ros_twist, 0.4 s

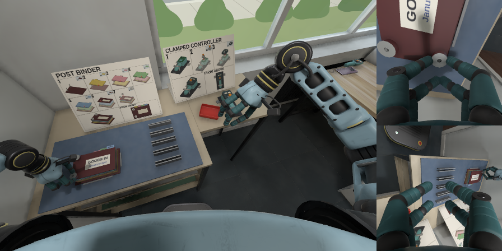R 390 -144 275, -19 54 -82, -27 78 57, 19, tips 19 -18 131, 19 18 131, -19 18 131, -19 -18 131. L 275 471 70, -4 7 -100, -90 -43 0, 19, tips 18 18 131, 19 -17 131, -19 -5 127, -19 7 127. Base. Camera 123 -1 650, 55 -3 -84, -5 -100 0

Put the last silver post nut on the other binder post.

right_twist: {linear: {x: 0.000, y: 0.000, z: 0.000}, angular: {x: 0.00, y: 0.00, z: 0.00}}
right_gripper: {position: 0.019}
right_thumb: {thumb_x: 0.000, thumb_y: 0.000, thumb_z: 0.000}
right_index: {index_x: 0.000, index_y: 0.000, index_z: 0.000}
right_middle: {middle_x: 0.000, middle_y: 0.000, middle_z: 0.000}
right_ring: {ring_x: 0.000, ring_y: 0.000, ring_z: 0.000}
left_twist: {linear: {x: 0.038, y: -0.012, z: -0.001}, angular: {x: 0.00, y: -0.02, z: -2.17}}
left_gripper: {position: 0.004}
left_thumb: {thumb_x: 0.000, thumb_y: 0.000, thumb_z: 0.000}
left_index: {index_x: 0.000, index_y: 0.000, index_z: 0.000}
left_middle: {middle_x: 0.000, middle_y: 0.000, middle_z: 0.000}
left_ring: {ring_x: 0.000, ring_y: 0.000, ring_z: 0.000}
cmd_vel: {linear: {x: 0.000, y: 0.000}, angular: {z: 0.000}}
